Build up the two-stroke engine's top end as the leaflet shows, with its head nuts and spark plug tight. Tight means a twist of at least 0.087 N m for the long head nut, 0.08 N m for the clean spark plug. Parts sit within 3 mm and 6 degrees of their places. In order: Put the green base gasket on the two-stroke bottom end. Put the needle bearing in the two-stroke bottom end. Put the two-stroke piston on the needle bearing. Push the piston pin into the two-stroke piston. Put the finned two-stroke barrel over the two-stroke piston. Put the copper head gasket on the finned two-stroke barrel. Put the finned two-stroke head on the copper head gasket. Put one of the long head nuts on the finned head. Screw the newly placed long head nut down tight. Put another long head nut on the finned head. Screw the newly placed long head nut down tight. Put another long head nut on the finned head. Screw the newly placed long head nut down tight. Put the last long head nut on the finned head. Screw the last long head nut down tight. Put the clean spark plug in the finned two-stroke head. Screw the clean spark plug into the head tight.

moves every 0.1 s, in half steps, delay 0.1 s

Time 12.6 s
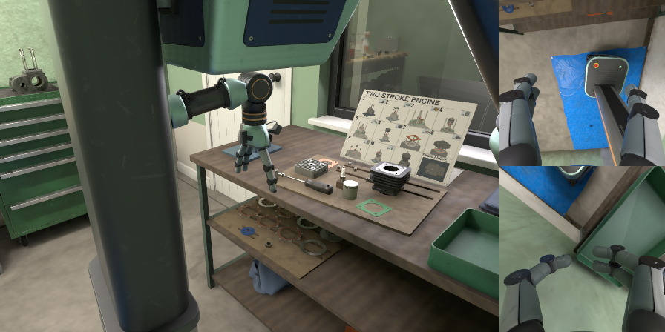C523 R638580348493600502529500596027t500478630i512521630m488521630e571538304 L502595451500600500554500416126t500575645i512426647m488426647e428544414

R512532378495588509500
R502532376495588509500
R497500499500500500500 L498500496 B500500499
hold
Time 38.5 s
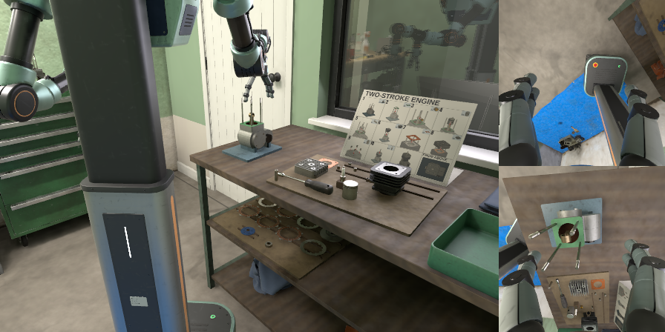C523 R512571610498600498580503561115t500434646i512565647m488565647e504529526 L366592534500600500600500492126t500575645i512426647m488426647e349543450

R607480452509558498500t500507500i500489500m500489500 L498504494500500500500
R609508442507562496500t500505500i500488500m500489500
R604518436506562498500t500505500i500489500m500489500
R599524424503564497500t500506500i500489500m500489500
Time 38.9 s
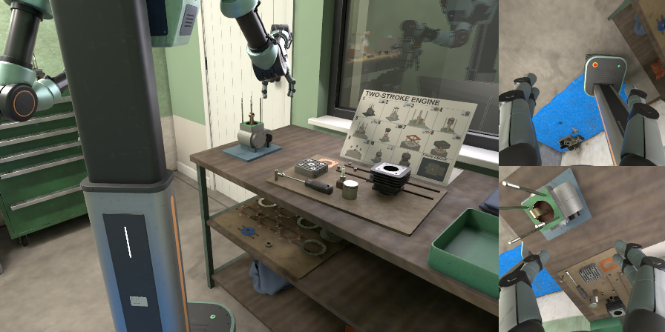C523 R535572598498600497597503522092t500443646i512552647m488552647e521531514 L367592534501600500600499491126t500575645i512426647m488426647e349543450

R595530417502566496500t500507500i500488500m500489500
R591534413502566496500t500508500i500488500m500489500
R590538405499568496500t500509500i500488500m500488500
R589540398497570497500t500509500i500488500m500488500
